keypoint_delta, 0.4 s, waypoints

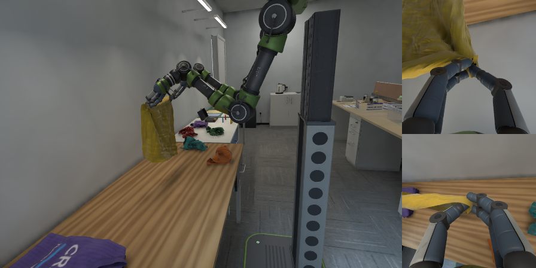R -184 140 1436, -71 70 -7, 8 18 98, 0, tips 0 -4 145, 12 4 147, -12 2 146. L -264 140 1116, -67 70 24, -47 -15 -87, 0, tips 0 8 144, 12 -4 147, -12 -5 144. Base. Camera 1411, -2 27 96, 100 6 0

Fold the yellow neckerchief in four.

R502500501499499500499499500t500523486i500480490m500482491 L502499501499500500499500500t500480489i500518491m500512494 B525612501
